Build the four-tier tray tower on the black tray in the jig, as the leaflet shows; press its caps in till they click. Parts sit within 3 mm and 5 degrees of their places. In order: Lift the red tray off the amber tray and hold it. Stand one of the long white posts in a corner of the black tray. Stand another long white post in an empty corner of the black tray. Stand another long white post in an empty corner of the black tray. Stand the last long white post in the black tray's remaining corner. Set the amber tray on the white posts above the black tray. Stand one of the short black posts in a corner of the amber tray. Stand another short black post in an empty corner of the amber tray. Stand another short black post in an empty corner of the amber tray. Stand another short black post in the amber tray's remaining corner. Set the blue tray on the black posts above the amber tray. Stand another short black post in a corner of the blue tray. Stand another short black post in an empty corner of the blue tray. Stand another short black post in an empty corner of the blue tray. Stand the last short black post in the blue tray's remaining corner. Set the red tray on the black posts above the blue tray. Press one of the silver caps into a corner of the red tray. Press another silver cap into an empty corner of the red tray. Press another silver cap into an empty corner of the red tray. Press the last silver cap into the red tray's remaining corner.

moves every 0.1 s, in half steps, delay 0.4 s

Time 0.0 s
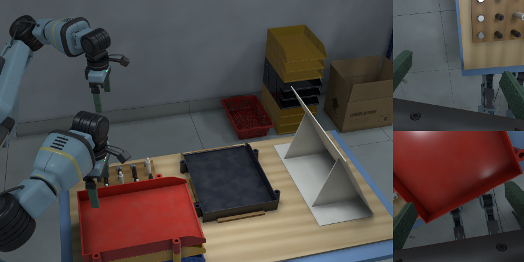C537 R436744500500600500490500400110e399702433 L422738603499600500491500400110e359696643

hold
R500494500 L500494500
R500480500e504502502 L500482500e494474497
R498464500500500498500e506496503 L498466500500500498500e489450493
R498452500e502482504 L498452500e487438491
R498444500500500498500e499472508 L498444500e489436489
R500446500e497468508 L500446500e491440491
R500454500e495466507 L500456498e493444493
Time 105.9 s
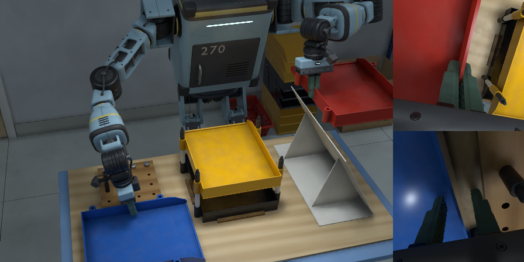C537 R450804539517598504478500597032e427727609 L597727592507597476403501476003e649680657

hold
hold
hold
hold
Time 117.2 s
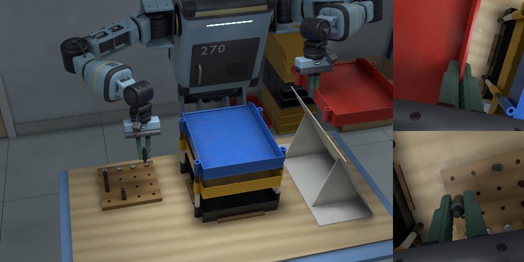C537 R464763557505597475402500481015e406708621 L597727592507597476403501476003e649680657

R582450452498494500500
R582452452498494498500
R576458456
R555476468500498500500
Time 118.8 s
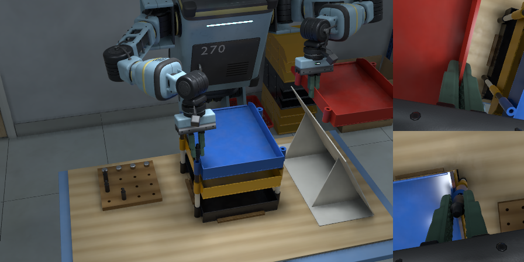C537 R503743535507597476404500473015e441700600 L597727592507597476403501477003e649680657

hold
hold
hold
R500502500500500500517
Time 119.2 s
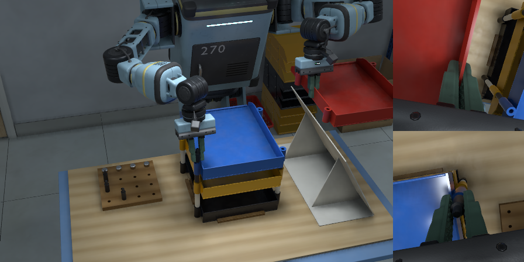C537 R503747535507597476404500473015e441702600 L597727592507597476403501476003e649680657

hold
hold
hold
R500496502
R498480500
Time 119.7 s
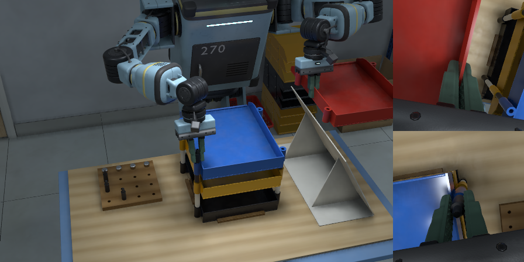C537 R503748535507597475404500473029e441702600 L597727592507597476403501476003e649680657

R498460500
R492436503
R482428506
R457458510500502500500
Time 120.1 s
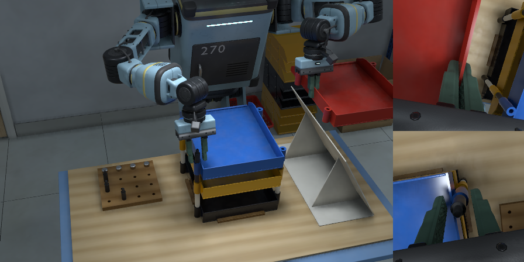C537 R503747535507597476404500473032e441702600 L597727592507597476403501476003e649680657

R435504515500504500500
R423544518500506500500
R421564518500506500500
R424574520500506500500
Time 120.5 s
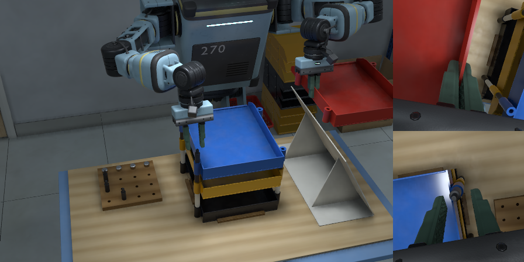C537 R500734536507597475404500473032e440697600 L597727592507597476403501477003e649680657

R426572520
R426572520500504500500
R424572520502506500500
R424574520502506500500
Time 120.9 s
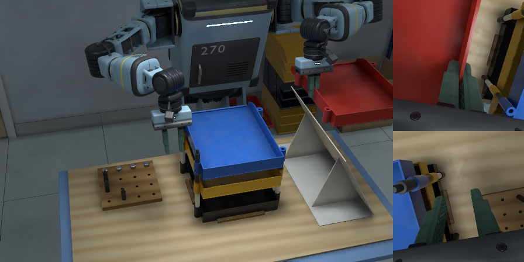C537 R481746540506597475402500478032e423702608 L597727592507597476403501477003e649680657

R423572518500504500500
R425572518500504500500
R426572520500506500500
R428574519500506500500
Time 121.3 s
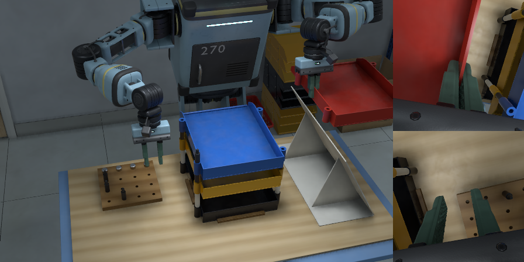C537 R464762544505597475402500482032e411709617 L597727592507597476403501477003e649680657

R433572517500504500500
R453558511
R474542505500502500500
R492522503
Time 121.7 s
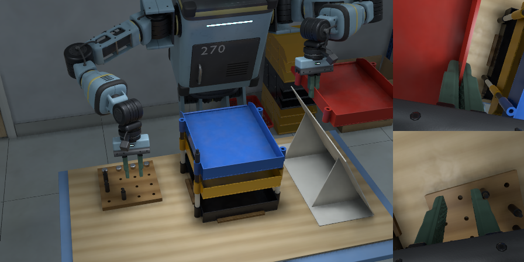C537 R450776548504597475401500485032e404712624 L597727592507597476403501476003e649680657

R498508502
hold
hold
R498520500e504500496
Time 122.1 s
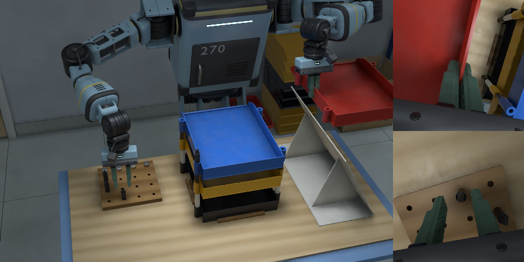C537 R441788550504597475401500487032e400715628 L597727592507597476403501476003e649680657

R498540498498500500500
R500544498
R500542500
R500536502
R500528500
